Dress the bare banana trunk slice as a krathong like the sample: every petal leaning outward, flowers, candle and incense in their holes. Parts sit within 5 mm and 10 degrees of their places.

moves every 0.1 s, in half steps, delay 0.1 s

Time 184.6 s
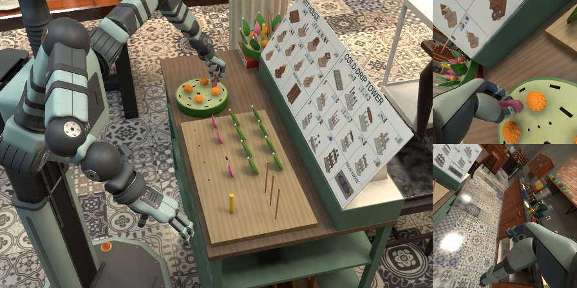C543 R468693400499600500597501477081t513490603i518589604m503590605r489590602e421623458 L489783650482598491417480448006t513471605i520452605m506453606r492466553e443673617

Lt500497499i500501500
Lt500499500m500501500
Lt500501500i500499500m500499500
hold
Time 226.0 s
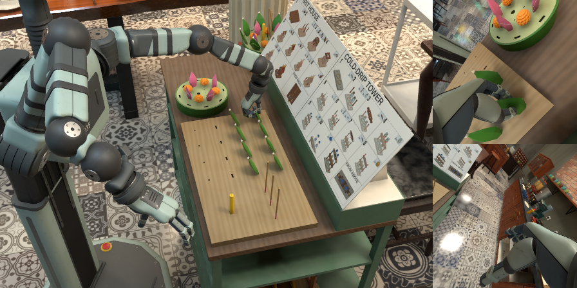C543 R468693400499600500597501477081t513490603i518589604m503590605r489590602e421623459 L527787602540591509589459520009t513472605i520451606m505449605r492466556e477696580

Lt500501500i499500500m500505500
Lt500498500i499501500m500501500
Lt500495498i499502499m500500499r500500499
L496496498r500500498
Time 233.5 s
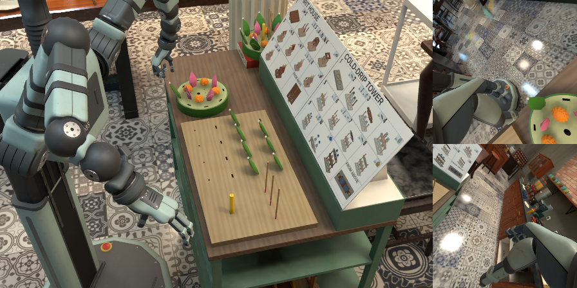C543 R468694400499600500597501477081t513490603i518589604m503590605r489590602e421623458 L447756626535593509590464525024t512479605i520442605m506442605r492466555e447639595

L579504421502502499500
L577516422
L577518422501502497500e527514483
L576518420
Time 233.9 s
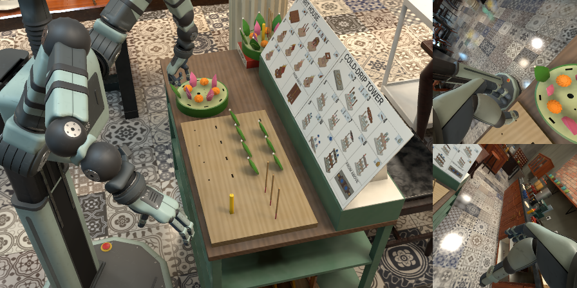C543 R468694400499600500597501477081t513490603i518589604m503590605r489590602e421623459 L463756610536593509590463524024t512479605i520442605m506442605r492466555e453638586

L574516417
L570518415501500497500
L567518410501502497500
L563520408e533532484
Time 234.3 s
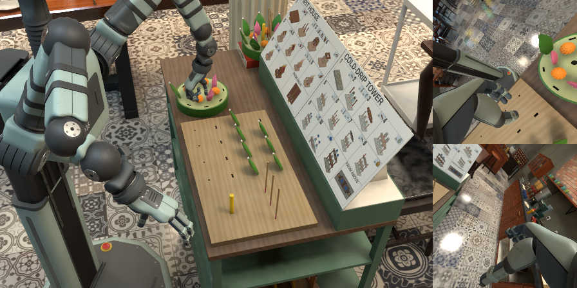C543 R468693400499600500597501477081t513490603i518589604m503590605r489590602e421623459 L479760593537592509589462523024t512479605i520442605m506442605r492466555e460642581

L562518406501502497500e524546520
L557518407e523562537
L554516406e531572524
L552516403501500497500e539574500
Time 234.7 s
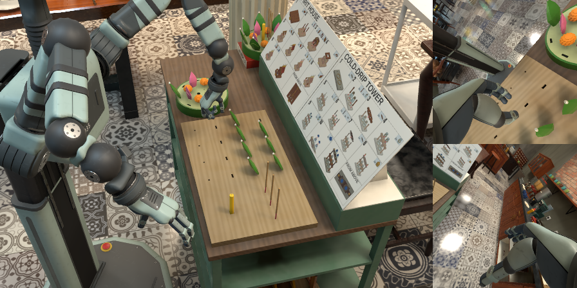C543 R468693400499600500597501477081t513490603i518589604m503590605r489590602e421623459 L494765571538592510589461522024t512479605i520442605m506442605r492466555e468655584

L550518397501502497500e545574476
L549518395501502497500e545570456
L548518397501502497500e543562439
L544518406e536552429
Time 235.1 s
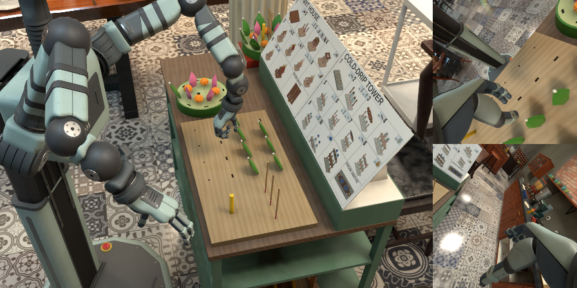C543 R468694400499600500597501477081t513490603i518589604m503590605r489590602e421623459 L505770550539591510589460521024t512479605i520442605m506442605r492466555e477669576

L539516419e528542427
L529516443e518536446
L520514466e512532465
L511508485
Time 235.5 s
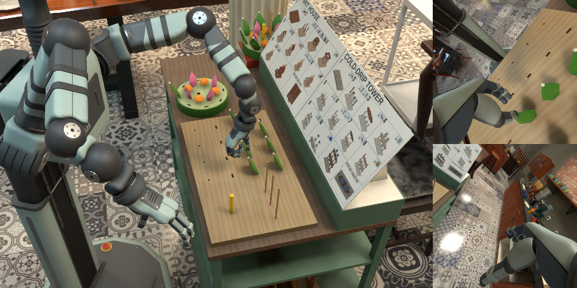C543 R468694400499600501597501477081t513490603i518589604m503590605r489590602e421623459 L513773536540591510589459520024t512479605i520442605m506442605r492466555e480675566

hold
hold
hold
hold
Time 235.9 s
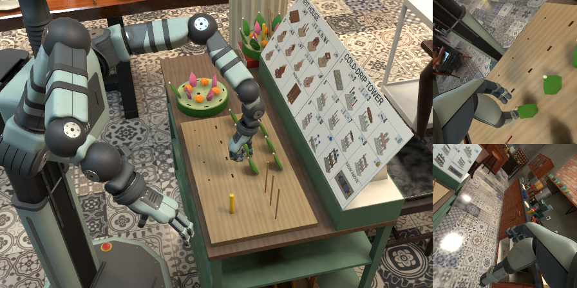C543 R468694400499600500597501477081t513490603i518589604m503590605r489590602e421623459 L514774534540591510589459520024t512479605i520442605m506442605r492466555e481677564

hold
L498500501
L497500502
hold
L498498501
hold
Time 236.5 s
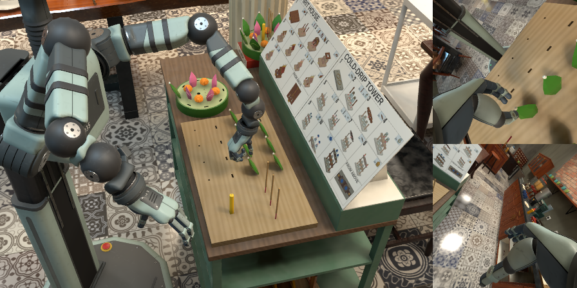C543 R468694400499600500597501477081t513490603i518589604m503590605r489590602e421623459 L514774534540591510589459520024t512479605i520442605m506442605r492466555e481677564

hold
L504512502
L511528505
L516544506e506548481
L521548505t500497500i500502500m500502500e506554477
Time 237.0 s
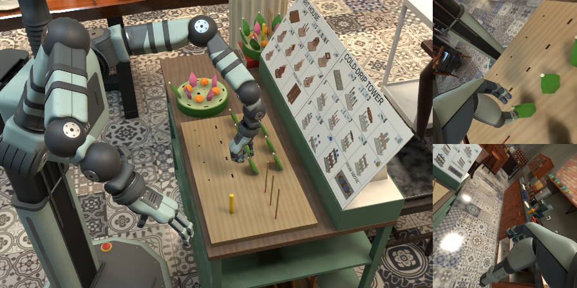C543 R468694400499600500597501477081t513490603i518589604m503590605r489590602e421623459 L516778535540591510589459520024t512479605i520442605m506442605r492466555e482682562

L518544505499500498500m500501500
L512532504t500496499m500502499r500500499
L504514502t500499500m500501500r500500501
L498504501i500501500m500502500
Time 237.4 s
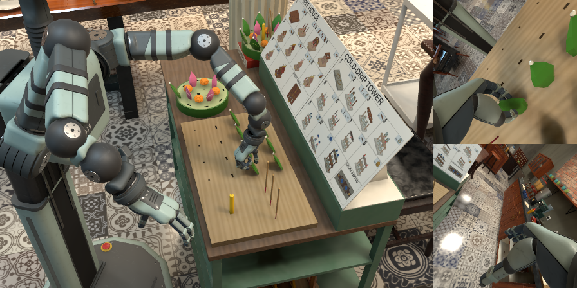C543 R468694400499600500597501477081t513490603i518589604m503590605r489590602e420624459 L520787536540591509589459521019t513475604i520444605m506444605r492466555e482689559

Lr500500501
Lt500498500i500504500m500502500
Lt500495500i500506500m500505500
hold
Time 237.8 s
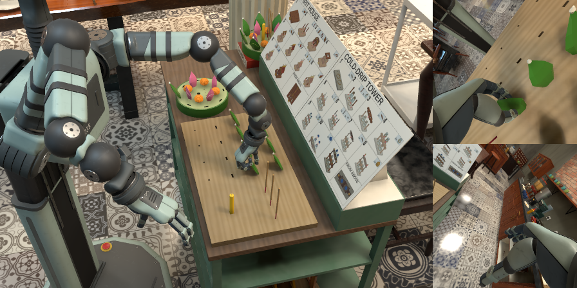C543 R468694400499600500597501477081t513490603i518589604m503590605r489590602e420624459 L520787536541591509589458521016t513475604i520446606m506446605r492466556e482689559

Lt500495500i500506500m500505500
Lt500495500i500506500m500505500
Lt500499500i500506500m500505500
Lt500498499i499502499m500501499
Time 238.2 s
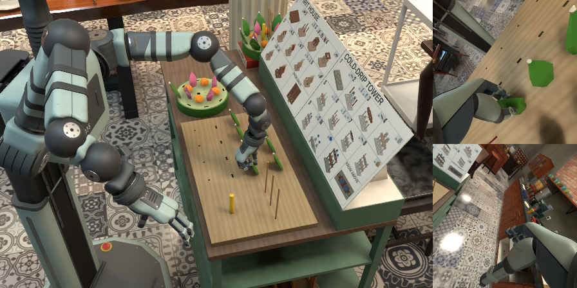C543 R468694400499600500597501477081t513490603i518589604m503590605r489590602e420624459 L520787536541591509589458521008t513471605i521452606m506451605r492466556e482689559

Lt500496499i499502499r500500499
L497490499r500500498
L497476499t501495499
L498456501r500500498
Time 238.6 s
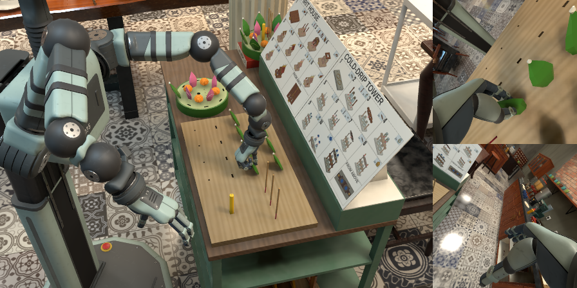C543 R468694400499600500597501477081t513490603i518589604m503590605r489590602e420624459 L520786536541591509589458521007t512471605i520453606m506451605r492466554e482687560

L497434502500502500500
L495420506500510500500
L493416515501524502500
L490424531501534502500
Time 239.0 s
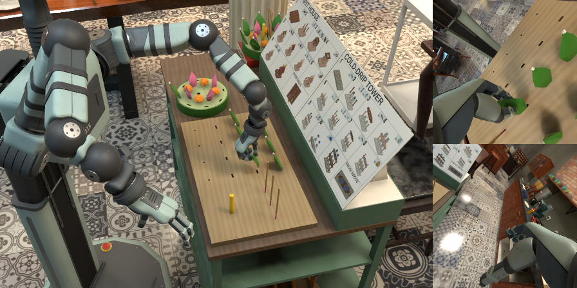C543 R468694400499600501597501477081t513490603i518589604m503590605r489590602e420624459 L520772536541591507590458516007t512471605i520453606m506451605r492466553e481676563

L487436548500538500500
L484454565500538500500
L480474577501538502500
L479490582501538502500
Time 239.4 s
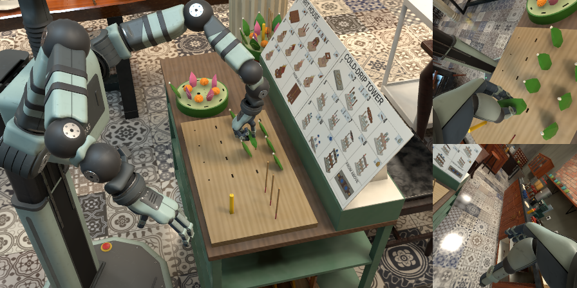C543 R468694400499600501597501477081t513490603i518589604m503590605r489590602e420624459 L517760547541591496591459491007t512471605i520453606m506451605r492466553e477666572

L479496585500538500500
L479496582500538500500
L479496582501538502500
L479496582501538502500
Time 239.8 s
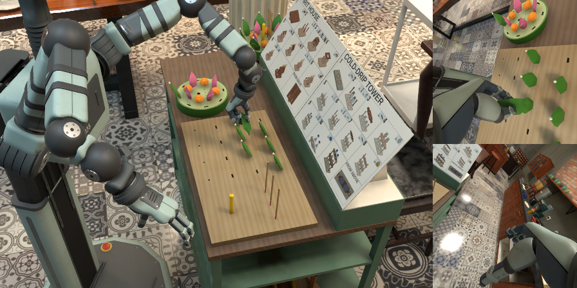C543 R468694400499600500597501477081t513490603i518589604m503590605r489590602e420624459 L513759564538591485585460466007t512471605i520453606m506451605r492466553e472662582

L479496582500538500500
L479496582502540499500
L479496582502540499500
L481494581501538502500
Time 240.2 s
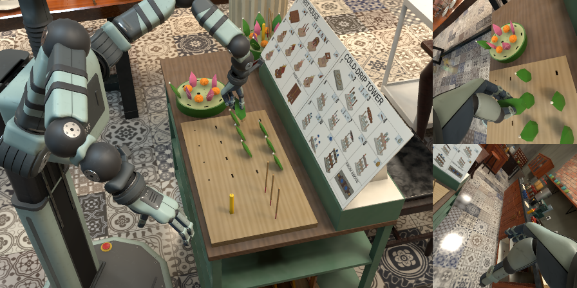C543 R468693400499600500597501477081t513490603i518589604m503590605r489590602e420624459 L509759582532592475572460444007t512471605i520453606m506451605r492466553e466660591

L480494580501538502500
L481496581502538499500
L478496581502538499500
L478494581500538500500
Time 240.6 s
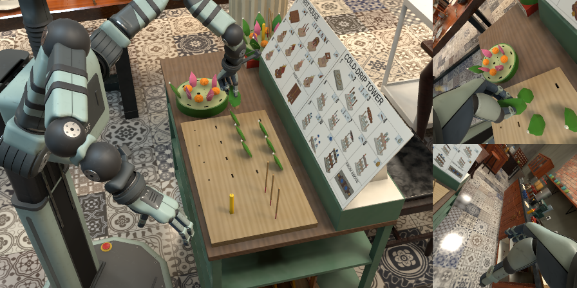C543 R468694400499600500597501477081t513490603i518589604m503590605r489590602e420624459 L505758599523592468554461426007t512471605i520453606m506451605r492466553e459658599

L481494581500540500500
L481496581502540499500
L480496580503538501500
L480496580503538501500
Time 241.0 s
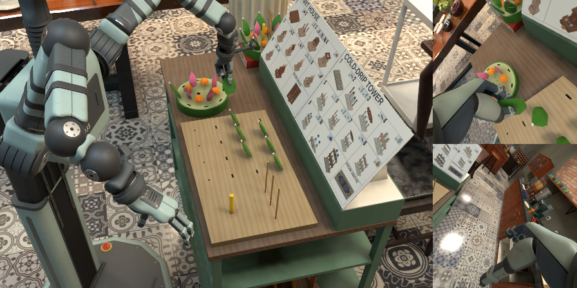C543 R468693400499600500597501477081t513490603i518589604m503590605r489590602e420624459 L500758616513592463531461414006t512471605i520453606m506451605r492466553e452658605

L481494579502540499500
L480494580502538499500
L480494580500538500500
L480496580500538500500
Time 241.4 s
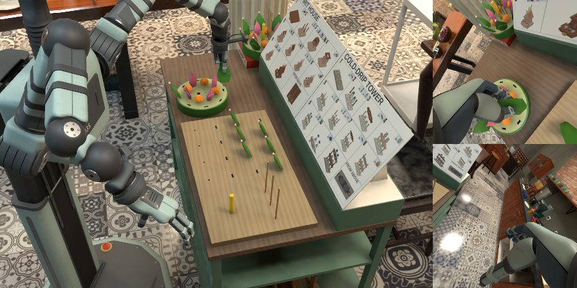C543 R468693400499600500597501477081t513490603i518589604m503590605r489590602e420624459 L496757633503592462507462408006t512471605i520453606m506451605r492466553e447658609

L480494580502540499500
L479496578502540499500
L480502577502538499500
L483518570502538499500
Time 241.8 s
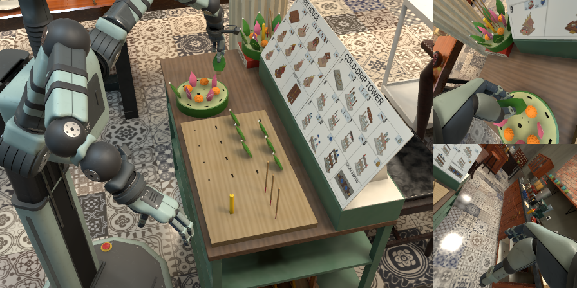C543 R468693400499600500597501477081t513490603i518589604m503590605r489590602e420624459 L492757650492592463480462410006t512471605i520453606m506451605r492466553e444662613

L485542559502538499500
L488560542502536499500
L493570525502532499500
L494564512502522499500
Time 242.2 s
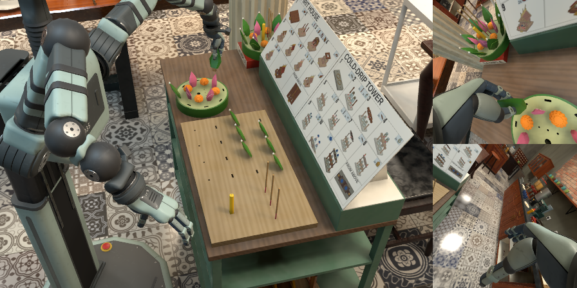C543 R468693400499600500597501477081t513490603i518589604m503590605r489590602e420624458 L490767662482593467457462418006t512471605i520453606m506451605r492466553e445673616

L495548503
L497528499500502500500
hold
hold
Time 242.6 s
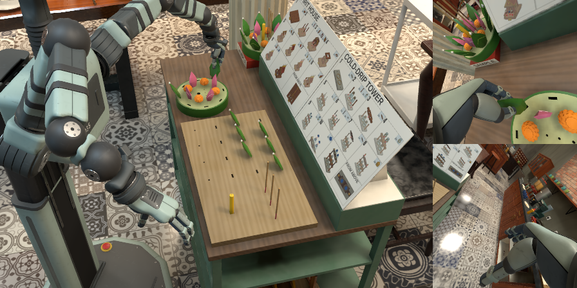C543 R468693400499600500597501477081t513490603i518589604m503590605r489590602e420624458 L489776663480593468451462421006t512471605i520453606m506451605r492466553e447680616

L498496497
hold
L496498498502496499500
L498502497504490499500
